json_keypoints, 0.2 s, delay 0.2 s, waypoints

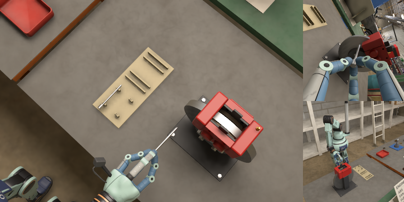R 454 -288 957, 96 -5 -28, 9 -87 48, 6, tips 0 -11 146, 11 7 146, -8 5 145. Base. Camera 402 -332 1837, 18 15 -97, 64 -77 0
{"arm": {"points": [339.1, -282.2, 990.1, 453.1, -276.8, 950.7, 455.5, -299.7, 963.3], "thumb": [0.0, -11.1, 146.1], "index": [10.9, 7.2, 146.4], "middle": [-7.9, 4.8, 145.4]}, "base": [0.0, 0.0, 0.000]}

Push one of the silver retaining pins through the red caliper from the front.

{"arm": {"points": [334.0, -367.1, 1037.1, 449.7, -364.5, 1003.9, 451.2, -381.9, 1013.6], "thumb": [0.0, 3.9, 137.9], "index": [-6.4, -5.4, 135.0], "middle": [8.2, -4.2, 134.1]}, "base": [0.9, 0.0, 0.000]}
